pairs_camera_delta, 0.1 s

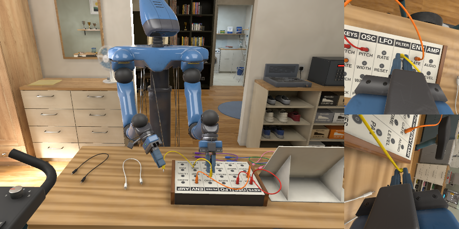R -49 216 981, 47 83 -31, 34 -49 -80, 10. L 163 235 948, -1 99 -16, -100 -1 0, 10. Base. Camera 1469, 1 -94 -35

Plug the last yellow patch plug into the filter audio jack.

R: position x=+0 y=+0 z=+0 grip=-10 | L: position x=-1 y=+9 z=+5 rotation rx=+0.0 ry=+0.1 rz=-0.1 grip=-9 | base forward=+0 left=+0 turn_left=+0.0
